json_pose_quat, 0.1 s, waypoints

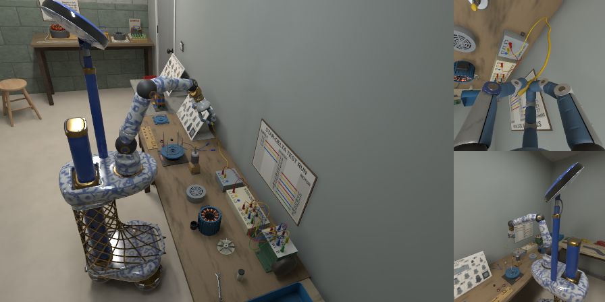R 573 48 371, 44 -38 -82, 89 4 46, 4, tips 0 -13 145, 5 6 142, -6 7 143. Base. Camera -66 -1369 1302, 38 71 -59, 91 -40 11
{"arm": {"position": [0.573, 0.048, 0.371], "rotation": [0.303, 0.691, 0.656, 0.030], "gripper": 0.004, "thumb": [0.000, -0.013, 0.145], "index": [0.005, 0.006, 0.142], "middle": [-0.006, 0.007, 0.143]}, "base": [0.000, 0.000, 0.000]}

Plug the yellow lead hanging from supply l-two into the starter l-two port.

{"arm": {"position": [0.564, 0.004, 0.409], "rotation": [0.323, 0.788, 0.505, 0.141], "gripper": 0.011, "thumb": [0.000, 0.009, 0.132], "index": [-0.015, -0.008, 0.125], "middle": [0.014, -0.009, 0.125]}}
